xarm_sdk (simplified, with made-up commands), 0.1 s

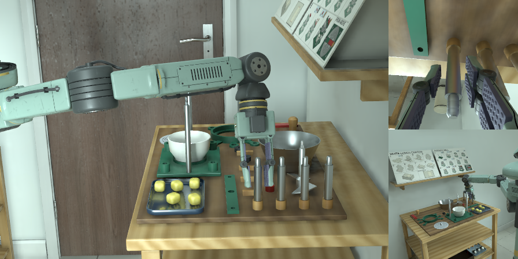R 850 -152 84, 3 -37 -93, 99 10 -1, 34. Base. Camera 741 -1438 589, -2 96 -29, 100 1 -3
arm.set_servo_cartesian([849.8, -152.3, 84.1, -179.7, 21.9, 96.0])
arm.set_gripper_position(238)
base.move(0.0, 0.0, 0.0)

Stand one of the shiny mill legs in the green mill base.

arm.set_servo_cartesian([849.9, -152.4, 84.7, -179.7, 21.9, 96.0])
arm.set_gripper_position(0)
